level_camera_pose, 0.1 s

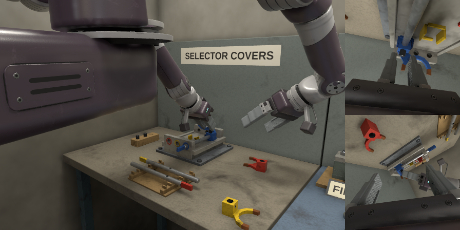R 247 198 728, -54 64 54, -82 -28 -49, 94. L 126 248 903, 49 69 53, -75 2 67, 26. Camera 345, 0 22 97, 100 1 0
R562549432446564554418472451094 L532562476549569553425502567026

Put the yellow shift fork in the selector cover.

R562549432446564555418472451094 L530559475549569553425502567026
